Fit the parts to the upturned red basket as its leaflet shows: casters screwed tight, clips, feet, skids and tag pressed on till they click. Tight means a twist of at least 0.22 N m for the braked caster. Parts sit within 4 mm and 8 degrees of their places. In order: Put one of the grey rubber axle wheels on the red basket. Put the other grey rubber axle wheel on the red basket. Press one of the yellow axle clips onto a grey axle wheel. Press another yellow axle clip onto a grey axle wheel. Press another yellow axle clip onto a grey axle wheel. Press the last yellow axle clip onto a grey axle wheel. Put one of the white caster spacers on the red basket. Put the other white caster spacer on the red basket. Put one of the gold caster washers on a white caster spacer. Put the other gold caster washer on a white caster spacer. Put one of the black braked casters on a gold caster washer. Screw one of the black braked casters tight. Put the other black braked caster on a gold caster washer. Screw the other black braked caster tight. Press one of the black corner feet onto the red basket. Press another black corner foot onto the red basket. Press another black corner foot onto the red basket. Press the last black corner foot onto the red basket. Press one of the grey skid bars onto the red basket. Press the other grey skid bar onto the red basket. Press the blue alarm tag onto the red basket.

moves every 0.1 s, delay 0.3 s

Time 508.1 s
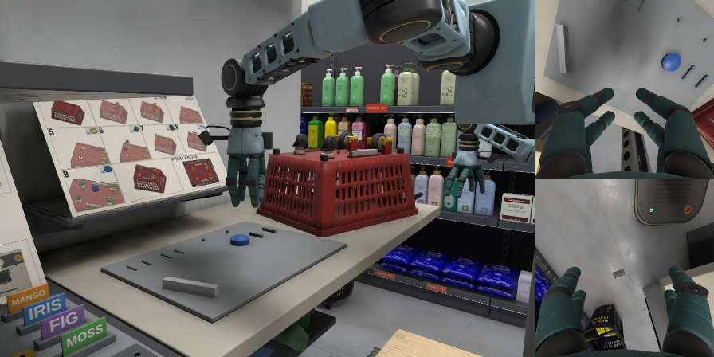C510 R657567563500600500414500448112t519434631i519566631m481566631r481434631e697536503 L485544433501600501520499598028t518522631i519478631m481478631r481522631e537468381

L467526451499508501500
L474522461499506502500
L482517474
L490511484
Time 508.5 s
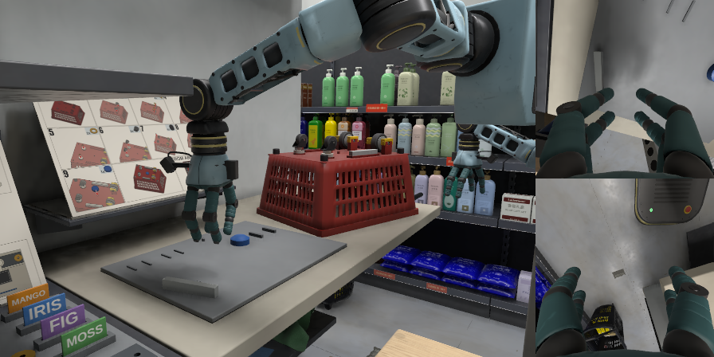C510 R657567563500600500414500448112t519434631i519566631m481566631r481434631e697537503 L471554413501600501532499595028t518522631i519478631m481478631r481522631e535469383

L496506493
hold
hold
hold
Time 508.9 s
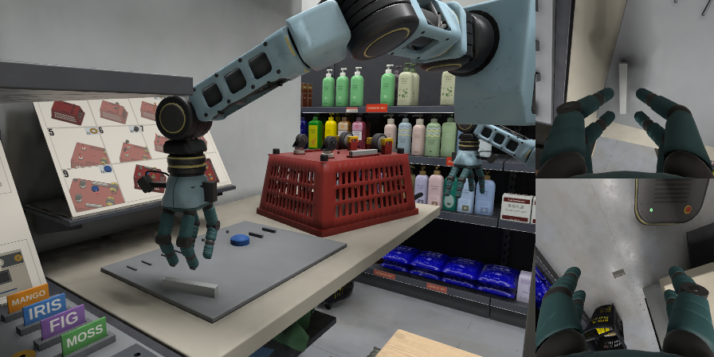C510 R657567563500600500414500448112t519434631i519566631m481566631r481434631e697537503 L464560404500600501536499593028t518522631i519478631m481478631r481522631e531471386

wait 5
L501505500e498505502
L501512500
L500519500
L500521500500500500500
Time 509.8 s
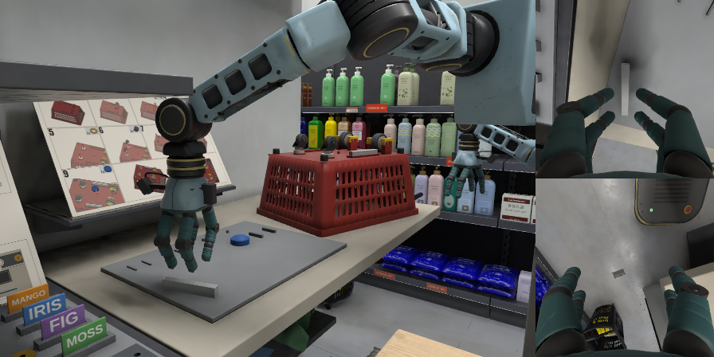C510 R657567563500600500414500448112t519434631i519566631m481566631r481434631e697537503 L464561404499600500536500593028t518522631i519478631m481478631r481522631e531471386

L500520500
L501516500
L501510500
hold
